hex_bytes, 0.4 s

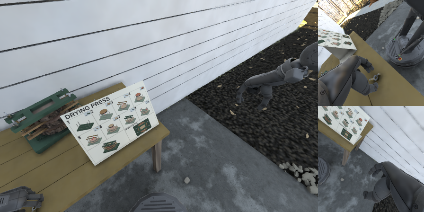R 354 348 342, 13 98 -17, -59 21 78, 54, tips 15 12 124, 24 81 126, 6 81 126, -10 40 66, -21 39 60. L -519 649 48, 0 100 0, -89 0 -45, 40, tips 15 -19 124, 23 -74 125, 6 -74 125, -10 -40 66, -21 -39 60. Base. Camera 685, 0 73 68, 100 0 0

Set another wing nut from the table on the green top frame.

8008057FF80080080070F8008008008008008008008008008008008008008008007F67F98CF805801892B198027C88018008658017FF84D800800800800800800800800800800
